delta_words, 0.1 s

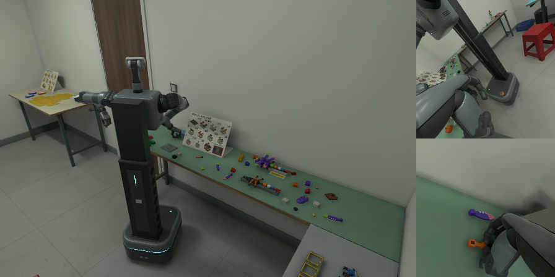R -296 1111 2147, 0 100 0, 95 0 32, 0, tips 17 33 106, 24 50 107, 6 44 69, -13 40 61. L -919 965 2092, 1 100 -2, -69 2 72, 13, tips 17 -26 108, 26 -67 109, 6 -44 74, -13 -40 67. Base. Camera 1889, 0 46 89, 100 0 0

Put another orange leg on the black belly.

R down 1 near 1 tipaway 0t501507499i499494497m500500497r500500497 L right 0 open 1t500501500i500500500m500500499r500500500 B500500500
